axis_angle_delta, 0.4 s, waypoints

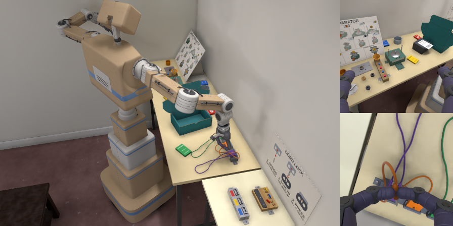R 194 -663 104, 6 -7 -100, 12 99 -6, 0, tips 0 -10 128, 0 8 129. L 284 418 396, 47 -75 -46, -82 -57 8, 126, tips 0 75 146, 0 -74 147. Base. Camera -647 -1243 1159, 49 60 -63, 76 -65 -3

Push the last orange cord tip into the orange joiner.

right position: 1.0 5.8 -3.0; rotation: 0.30 0.02 -0.95 15.5; gripper: 0.0; thumb: 0.0 1.7 -1.2; index: 0.0 -2.6 -2.1
left position: 0.1 0.1 0.0; rotation: -0.98 -0.04 0.21 0.1
base: 0.0 0.1 0.0
